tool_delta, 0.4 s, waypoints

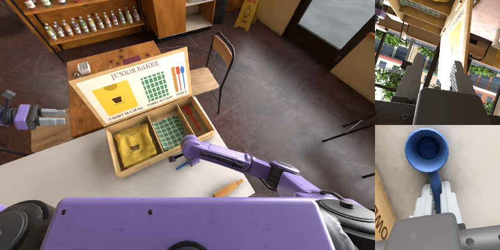R 14 761 218, 0 100 1, 52 0 -86, 13. L -525 511 330, 81 49 31, -44 17 88, 40. Base. Head 0 60. Camera 776, 0 87 50, 100 0 0

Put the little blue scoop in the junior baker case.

R520494411500500473496 B500500500 E500499
